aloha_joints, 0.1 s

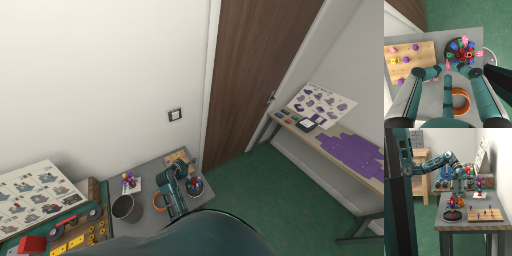R joints -46 -2 114 -37 -75 -155, 393 167 139, 23 -23 -95, -96 -24 -17, 15, tips 0 -14 153, 12 7 154, -17 10 152. Torso joints 835. Base. Head 20 47. Camera 104 27 880, 64 23 -73, 34 -94 0
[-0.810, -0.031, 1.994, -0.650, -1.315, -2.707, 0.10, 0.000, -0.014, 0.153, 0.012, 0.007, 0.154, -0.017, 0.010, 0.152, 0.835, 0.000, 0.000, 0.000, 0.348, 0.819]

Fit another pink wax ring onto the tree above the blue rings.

[-0.981, -0.108, 2.041, -0.840, -1.361, -2.659, 0.00, 0.000, -0.011, 0.152, 0.009, 0.005, 0.153, -0.017, 0.010, 0.152, 0.835, 0.000, 0.000, 0.000, 0.350, 0.820]
